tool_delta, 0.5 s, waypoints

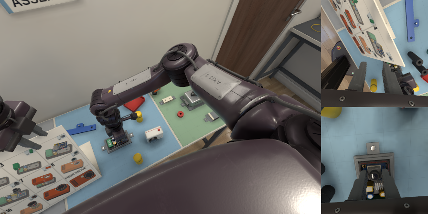R -189 678 264, 1 100 0, 47 0 -88, 25. L -353 403 146, 0 100 0, 3 0 100, 28. Base. Camera 716, 0 84 54, 100 0 0

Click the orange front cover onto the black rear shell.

R567515428500500497500 L500500500 B500500500
